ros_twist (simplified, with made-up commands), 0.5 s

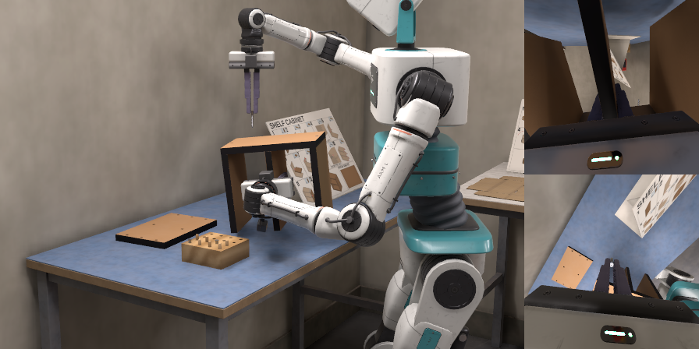R 471 -322 322, 0 0 -100, -100 0 0, 8. L 383 -145 156, -17 -98 0, 98 -17 -12, 18. Base. Camera 299 1928 605, 6 -98 -21, -100 -6 0

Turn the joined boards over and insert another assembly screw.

right_twist: {linear: {x: 0.000, y: 0.000, z: 0.000}, angular: {x: 0.00, y: 0.00, z: 0.00}}
right_gripper: {position: 0.000}
left_twist: {linear: {x: 0.002, y: -0.001, z: -0.062}, angular: {x: -0.03, y: -0.19, z: 0.01}}
left_gripper: {position: 0.000}
cmd_vel: {linear: {x: 0.000, y: 0.000}, angular: {z: 0.000}}
